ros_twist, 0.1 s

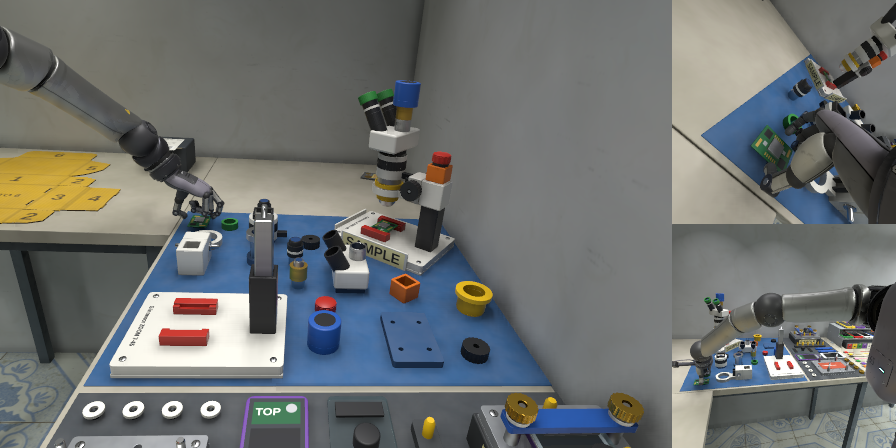R 635 -305 17, 7 2 -100, 31 -95 0, 30, tips 13 9 94, 13 68 94, 5 37 60, -8 34 54. Base. Camera -130 -769 413, 89 19 -42, 24 -97 7

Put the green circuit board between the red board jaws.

twist: {linear: {x: 0.005, y: 0.002, z: -0.028}, angular: {x: 0.00, y: 0.00, z: 0.00}}
gripper: {position: 0.032}
thumb: {thumb_x: 0.000, thumb_y: 0.026, thumb_z: 0.016}
index: {index_x: 0.004, index_y: -0.034, index_z: -0.010}
middle: {middle_x: 0.000, middle_y: 0.000, middle_z: -0.011}
ring: {ring_x: 0.000, ring_y: 0.000, ring_z: -0.010}
cmd_vel: {linear: {x: 0.000, y: 0.000}, angular: {z: 0.00}}
